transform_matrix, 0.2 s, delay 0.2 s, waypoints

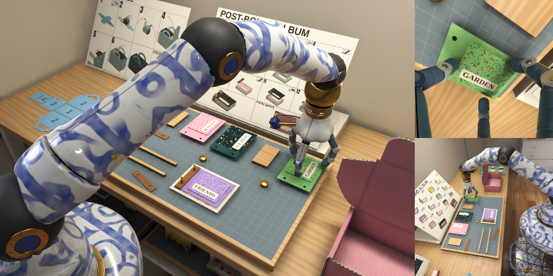R 626 -216 61, 0 0 -100, 100 -1 0, 77, tips 0 -46 146, 40 24 146, -40 23 147. Base. Camera -47 -367 658, 65 43 -63, 55 -83 0
matrix: 0.006 1.000 0.004 0.626 1.000 -0.006 -0.004 -0.216 -0.004 0.004 -1.000 0.061; gripper: 0.077; thumb: 0.000 -0.046 0.146; index: 0.040 0.024 0.146; middle: -0.040 0.023 0.147
base: 0.000 0.000 0.000

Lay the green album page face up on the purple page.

matrix: 0.006 1.000 0.005 0.626 1.000 -0.006 -0.004 -0.216 -0.004 0.005 -1.000 0.052; index: 0.040 0.023 0.146
